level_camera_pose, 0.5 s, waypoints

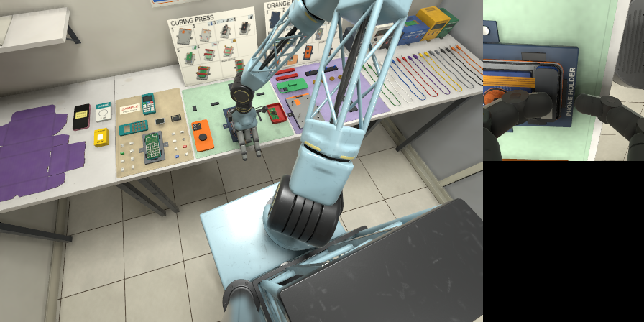R 10 806 553, 1 100 -1, 27 -1 -96, 24, tips 0 -24 155, 30 124 157, 0 23 160, -30 124 157. Base. Camera 831, 0 89 46, 100 0 0
R502702388501600499527499404024t500500500i500500500m500500500r500500500 B500500500

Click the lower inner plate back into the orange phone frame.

R503701388501600498527498404026t500498506
